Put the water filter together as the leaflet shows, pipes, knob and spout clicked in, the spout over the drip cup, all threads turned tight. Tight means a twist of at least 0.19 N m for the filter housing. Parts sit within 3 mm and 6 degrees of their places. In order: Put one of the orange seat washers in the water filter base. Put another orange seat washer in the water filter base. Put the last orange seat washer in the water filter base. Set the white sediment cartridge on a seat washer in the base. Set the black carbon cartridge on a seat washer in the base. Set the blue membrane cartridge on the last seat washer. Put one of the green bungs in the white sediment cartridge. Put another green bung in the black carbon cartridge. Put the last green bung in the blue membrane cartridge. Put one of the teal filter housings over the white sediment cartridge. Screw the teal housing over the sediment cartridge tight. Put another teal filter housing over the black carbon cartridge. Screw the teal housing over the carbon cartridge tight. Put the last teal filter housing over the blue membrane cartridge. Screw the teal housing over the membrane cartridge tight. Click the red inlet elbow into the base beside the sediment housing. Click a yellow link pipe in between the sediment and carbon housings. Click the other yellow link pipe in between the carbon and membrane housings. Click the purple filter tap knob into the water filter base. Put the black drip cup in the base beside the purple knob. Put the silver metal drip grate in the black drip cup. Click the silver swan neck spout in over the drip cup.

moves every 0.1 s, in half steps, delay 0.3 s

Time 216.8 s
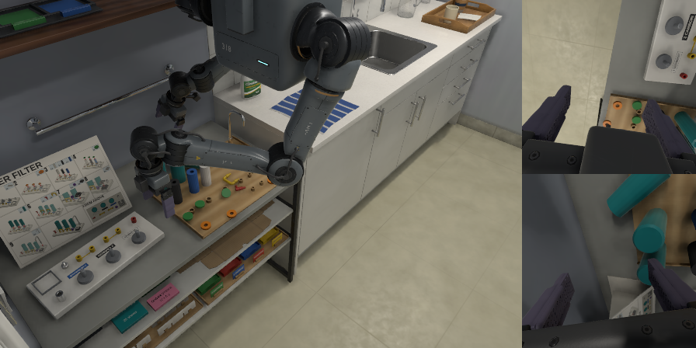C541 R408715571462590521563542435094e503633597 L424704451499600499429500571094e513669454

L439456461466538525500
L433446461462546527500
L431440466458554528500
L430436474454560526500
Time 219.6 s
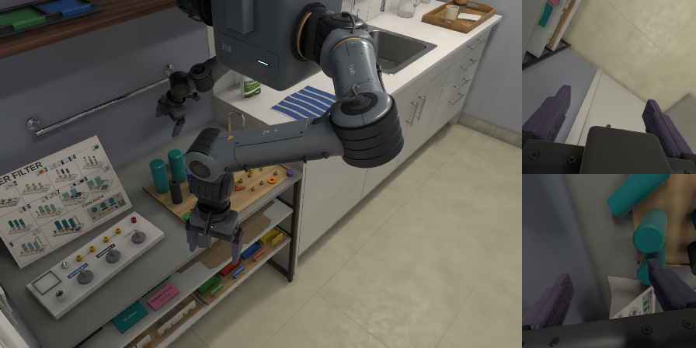C541 R408715571462590521563542435094e504633597 L472687395495600499595504470094e538586375

L500500500
hold
hold
B500500498
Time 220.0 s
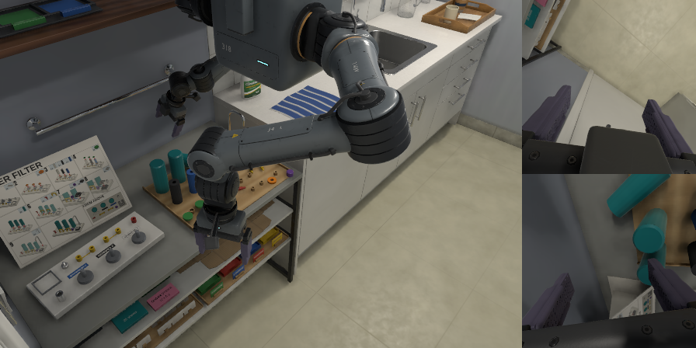C541 R408715571462590521564542435094e503633597 L476686394500600500595500470094e539585375

B499501493
B497502486
B495503478
B494503471
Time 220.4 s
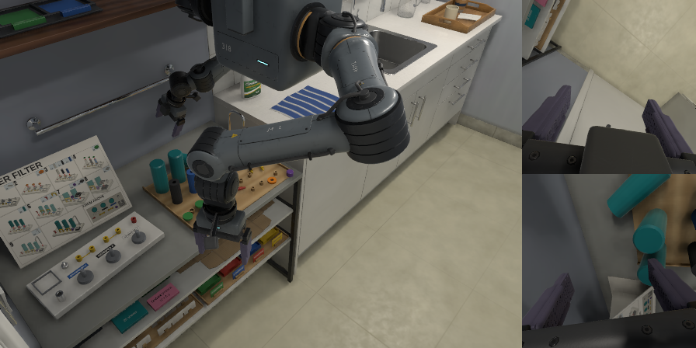C541 R408715571462590521563542435094e504633597 L476686394500600500595500469094e539585375

B493504464
B491505457
B490506450
B489507444
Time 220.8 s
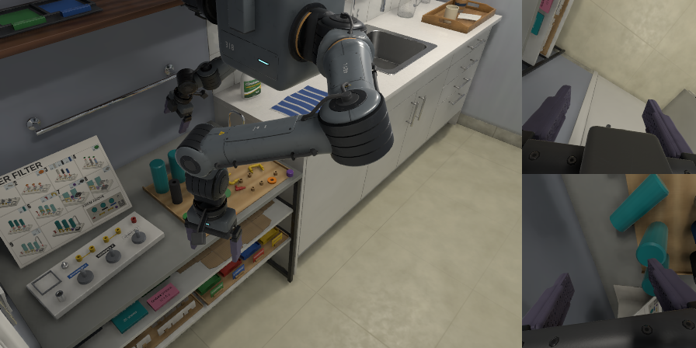C541 R416715579464590524558542430094e511633597 L470686397500600500593500462094e533585374

B488508439
B487508435
B486509430
B486509426
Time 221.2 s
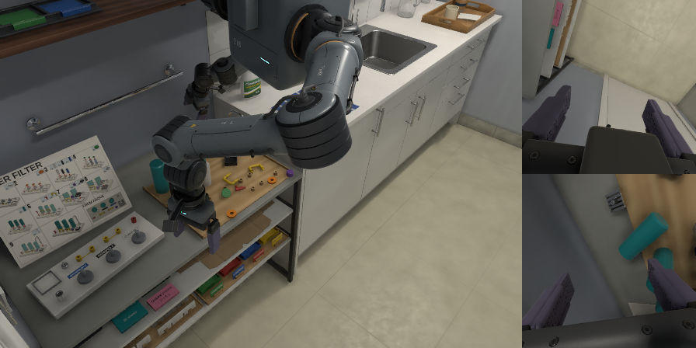C541 R433715593468590529546542422094e529633596 L457686405500600500585500448094e517585372

B485510423
B485510421
B484510419
B484511418
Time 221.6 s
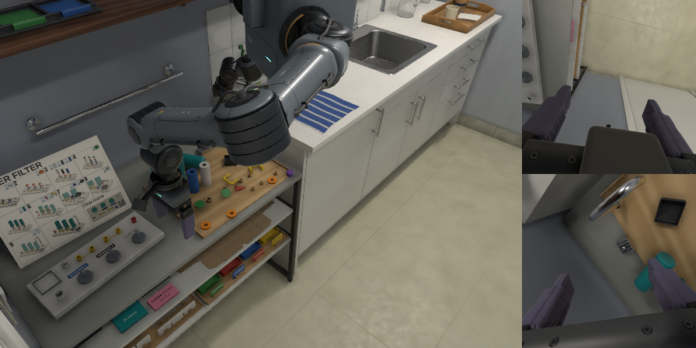C541 R460715608475590535528542414094e554633590 L443686419500600500572500431094e494585374

B484511417
B484511418
B484510419
B485510421
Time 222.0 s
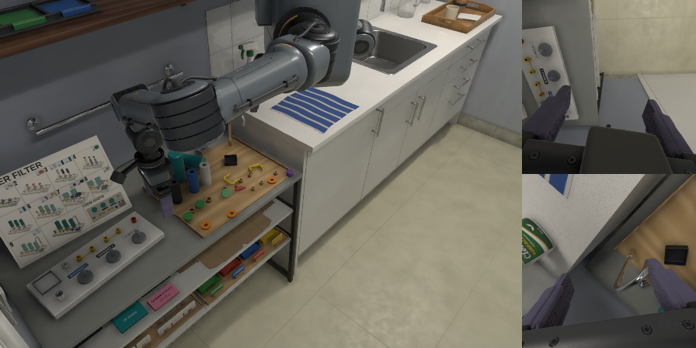C541 R494715617485590540506542409094e580633577 L430686438500600500553500415094e469585381

B485510423
B486509426
B486509430
B487508434
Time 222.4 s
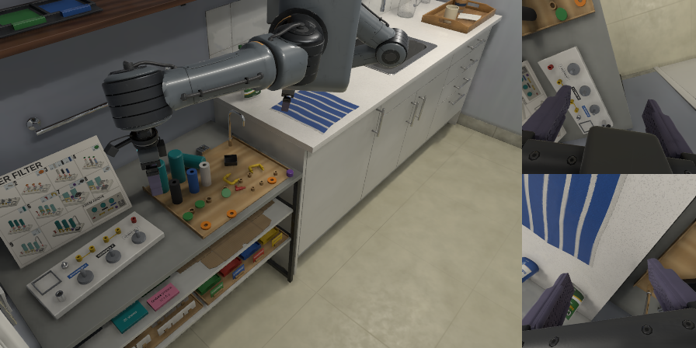C541 R528715617495590543483542411094e602633557 L423686460500600500530500405094e446585395

B488508439
B489507445
B490506450
B492505457
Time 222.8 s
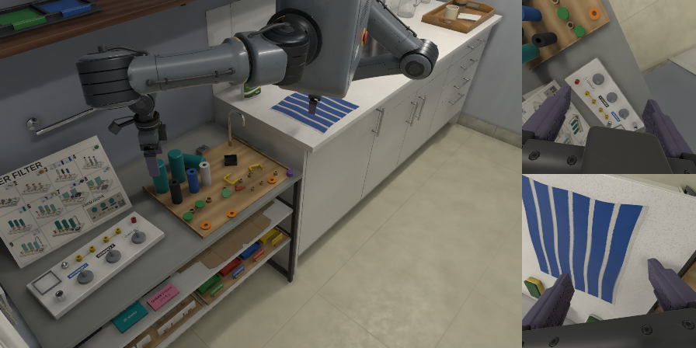C541 R557715611504590543465541416094e618633536 L421686479500600500509500400094e430585412

B493504463
B494503470
B495503477
B497502485
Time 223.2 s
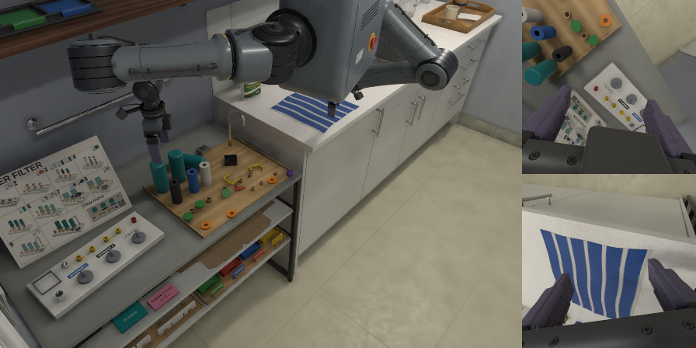C541 R576715603510590542453542422094e625633519 L422686493500600500495500400094e421585426

B499501493
hold
hold
hold
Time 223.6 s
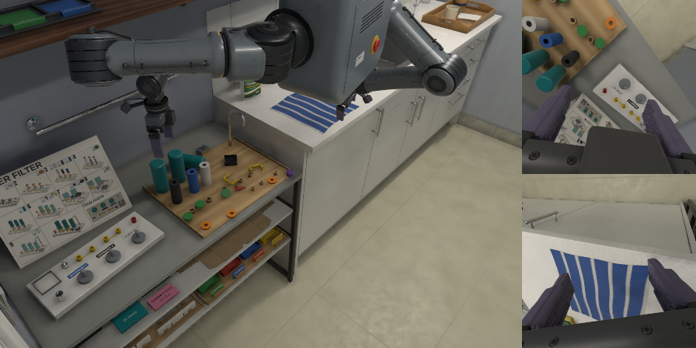C541 R584715599513590541448542425094e628633511 L423686498500600500488500401094e417585433

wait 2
R500506500e500506500 L500506500e500506500
R500516500e500516500 L500516500e500516500
R500528500e500528500 L500528500e500528500
R500536500e500536500 L500536500e500536500
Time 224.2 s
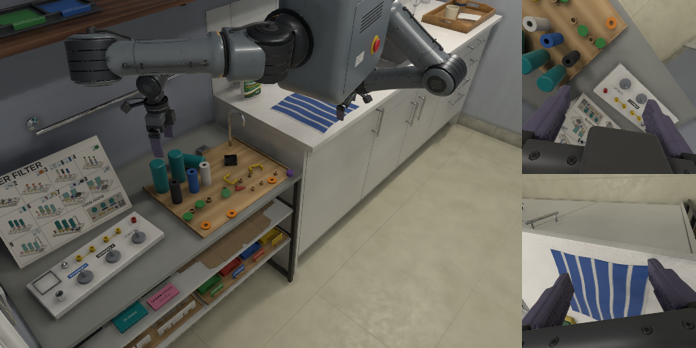C541 R584715599513590541448542425094e628633510 L423686498500600500488500401094e417585433

R500544500e500542500 L500546500e500542500
R500552500e498546502 L500552500e500548502
R500548500e498544500 L500548500e500546502
R500540500e500540500 L500540500e500540500
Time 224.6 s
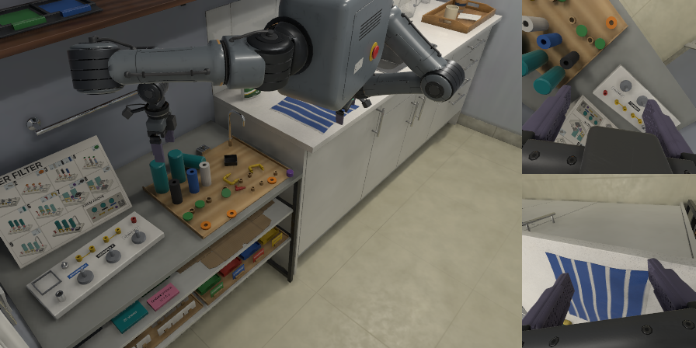C541 R584721599513590541448542425094e628639510 L423692498500600500488500401094e417591433

R500538500e500538500 L500538500e500540500
R500538500e500538500 L500538500e500538500
R500536500e500538500 L500536500e500536500
R500538500e500538500 L500538500e500538500
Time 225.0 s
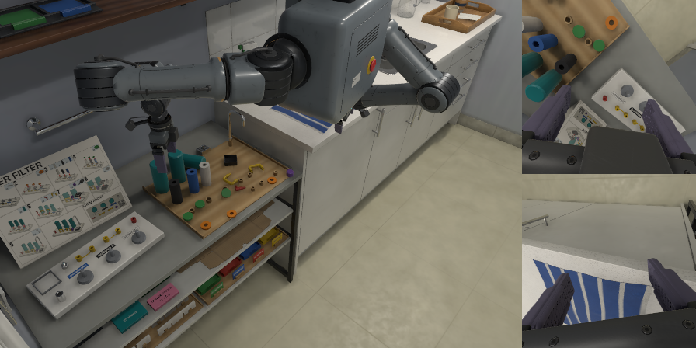C541 R584730599513590541448542425094e628649511 L423701498500600500488500401094e417600433

R500538500e500538500 L500538498e500538500
R500536500e500538500 L500536500e500538500
R500538500e500538500 L500538500e500540500
R500538500e500538500 L500538500e500538500
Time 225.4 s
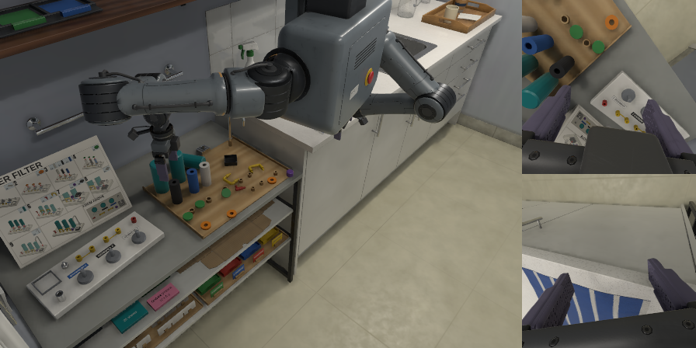C541 R584740599513590541448542425094e628657511 L423711498500600500488500401094e417609433

R500538500e500538500 L500538500e500538500
R500538500e500538500 L500538500e500538500
R500538500e500538500 L500538500e500538500
R500536500e502538500 L500536500e500536500
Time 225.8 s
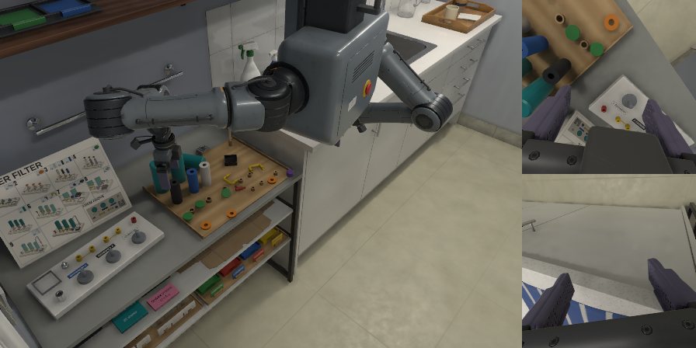C541 R584748599513590541448542425094e628666511 L423719498500600500488500401094e417617433

R500538500e502538500 L500538500e500538500
R500540500e500540498 L500540500e500540500
R500538500e500540498 L500538500e500540500
R500532500e502538498 L500532500e500536498
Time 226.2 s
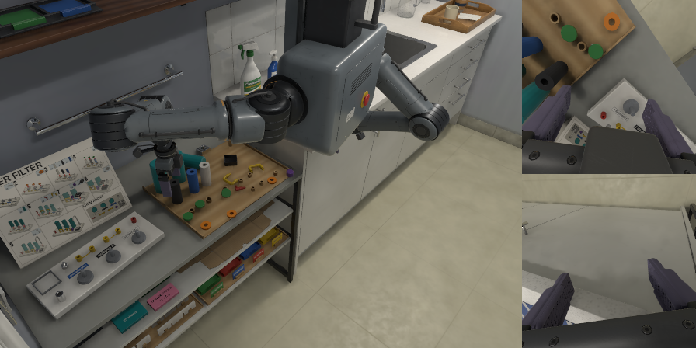C541 R584757599513590541448542425094e628674511 L423728498500600500488500401094e417626433

R500522500e504528498 L500522500e500528498
R500512500e502514498 L500512500
R500504500
hold
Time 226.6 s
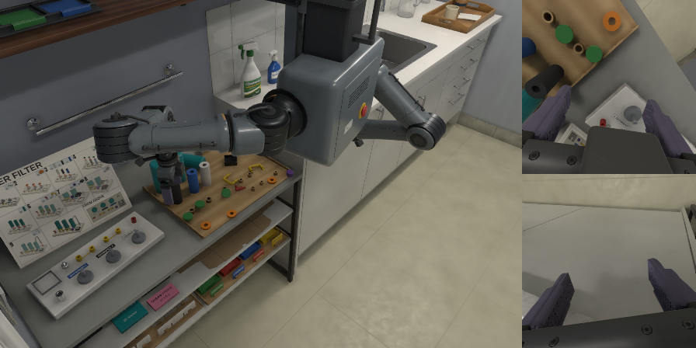C541 R584765599513590541448542425094e628683511 L423736498499600500488500401094e417634433

hold
R504500502 L502504500500500500494
R521500512504500496500e489506491 L514516501500494500500
R540500525507502489500e481512486 L528534500500488500484
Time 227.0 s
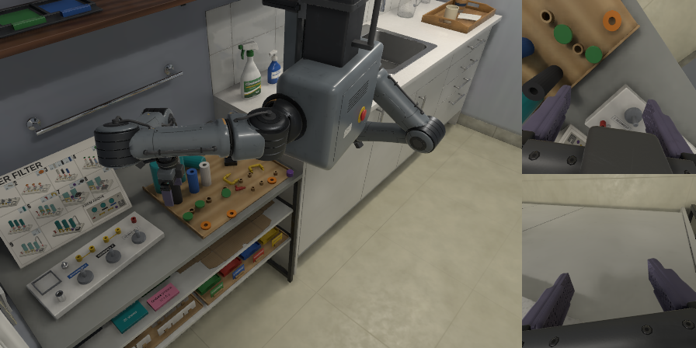C541 R584766599513590541448542425094e628684510 L423737498500600500488500401094e417636433

R561500539511504483500e475520486 L540552501500484500500
R578498548514504479500e477520492 L550564502500480500474
R585496553514504479500e490518505 L556572501500478500500
R587496553514504479500e484522503 L556570501500476500491
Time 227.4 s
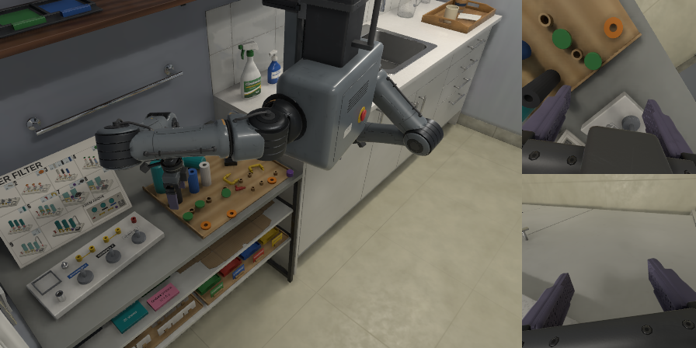C541 R590766603518588544450547427094e626686509 L427742498500600500494500400087e417638434

R585496553514504479500e487522509 L554570502500478500500
R578498548514504479500e500516522 L550566502500480500495
R566496541513502483500 L540552501500482500500
R546496528509502487500 L530536502502488500500
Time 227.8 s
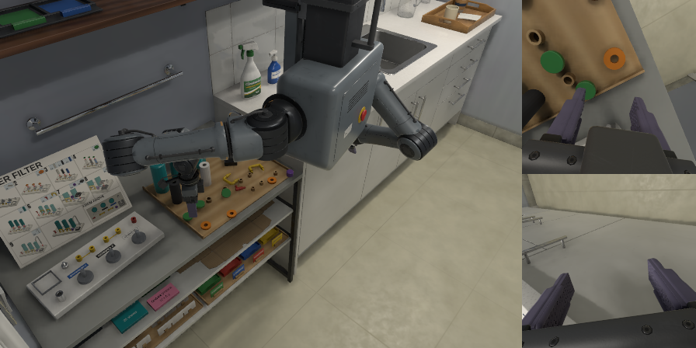C541 R608766614533579552456562435094e622690508 L439757499500600500512500401059e416648440

R523500512 L514518499502494500500
hold
R500500500 L498500500
hold
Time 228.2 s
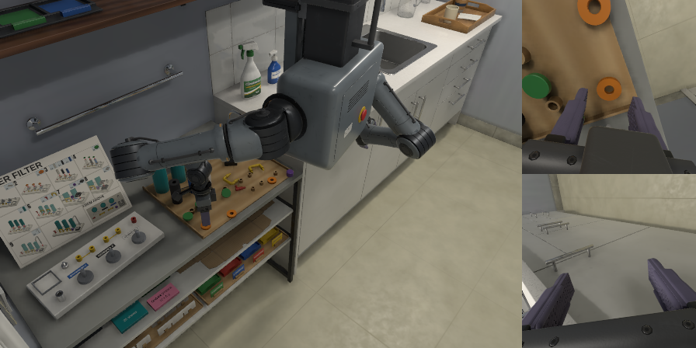C541 R621765622542570557463571440094e623692513 L447768499500600500523500403054e417657444

L500504500
L498522500
L496542500498500498500
L498544500
L500534500
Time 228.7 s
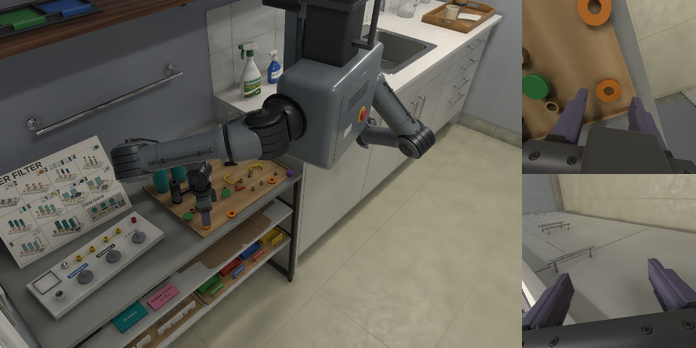C541 R621765622543570557463571441094e623692513 L447768499500600500523500403054e418658444

L500520500
hold
hold
L500498500500500500495
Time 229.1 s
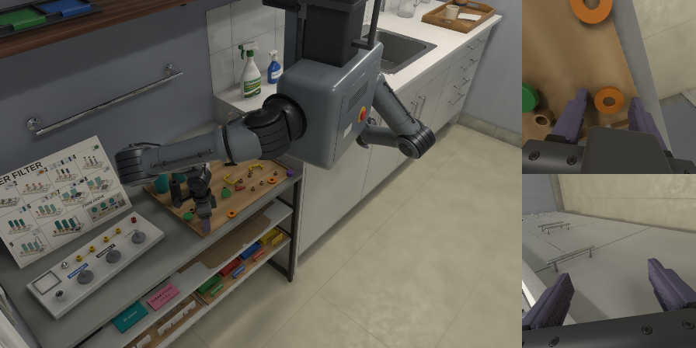C541 R621765622543570557463571441094e623693513 L447777499501600499523499403054e419663446

hold
L500500500
hold
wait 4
L500500500500500500495
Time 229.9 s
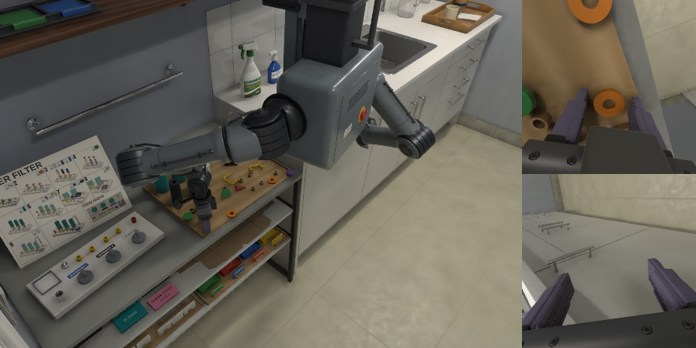C541 R621765622543570557463571441094e623693513 L447777499501600499523499403054e419663446

hold
L500500500500500500495
hold
L500500500500500500495
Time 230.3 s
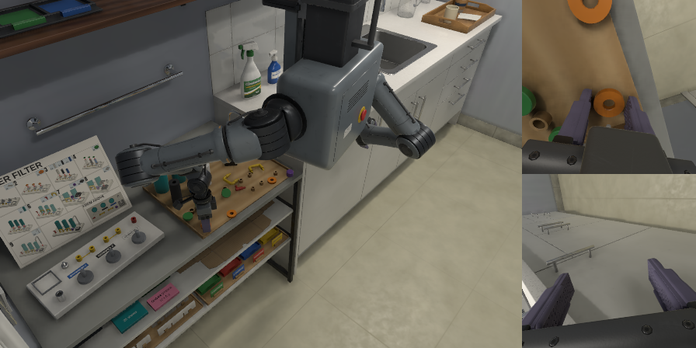C541 R621765622543570557463571441094e623693513 L447777499501600499523499403044e419663446

hold
L500500500500500500495
hold
hold
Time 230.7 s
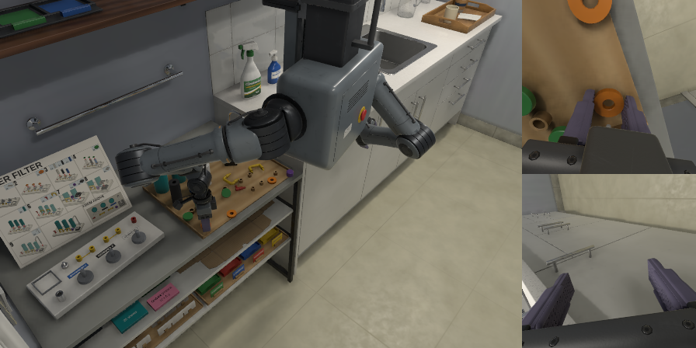C541 R621765622543570557463571441094e623693513 L447777499501600499523499403037e419663446

L496476498
L488452495502496502500
L457450483502488502500e493460460
L426462474500482500500e494456452
L409470467500478498500
L405474468500478500500
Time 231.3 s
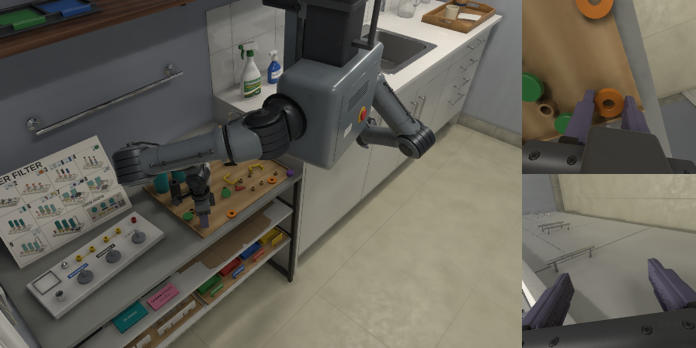C541 R621765622543570557463571441094e623692513 L444771498500600500525501403037e418660444

L405476468500478500500
L405478468498476500500
L405478468498476500500
L407476467500478502500
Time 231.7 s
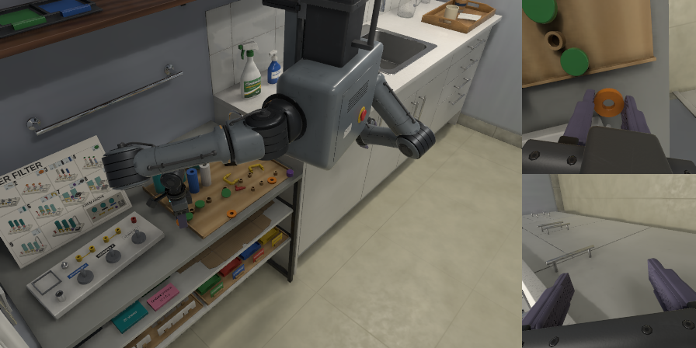C541 R621765622543570557463571440094e623693513 L425764491500600500541500409037e418652432

L407476465500478502500
L411480469500478500500e501484492
L432496477500482500500e498492504
L459514487500490502500
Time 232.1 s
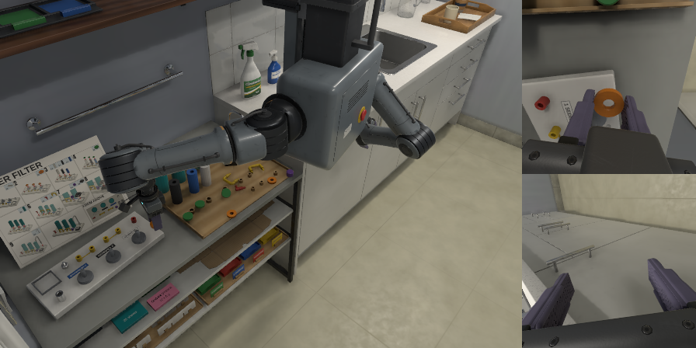C541 R621765622543570557463571441094e623693513 L404759484500600500556500417037e419649425

L483516493
hold
hold
hold
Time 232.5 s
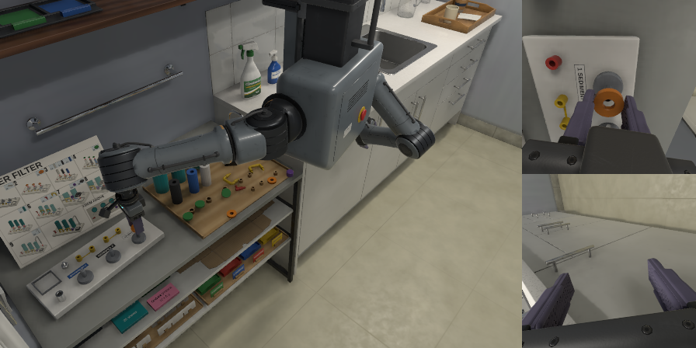C541 R621765622543570557463571441094e623692513 L391759480500600500565500424037e419648425

L500510500500500498500
L498522500
L500532500
L500534502498500500500
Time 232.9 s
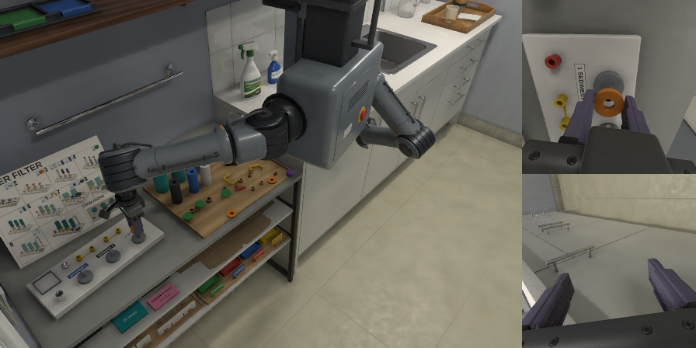C541 R621765622543570557463571441094e623692513 L391760480500600500565501424037e419648425

L500532500
L500524500
L500514500
hold
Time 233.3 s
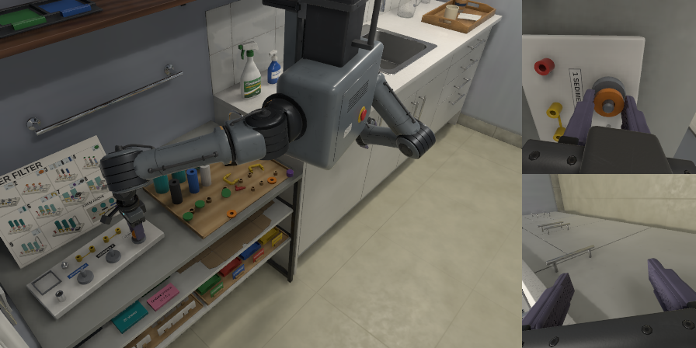C541 R621765622543570557463571441094e623692513 L391767480501600499565499424037e418651428

hold
hold
L500500500502500500517
hold
hold
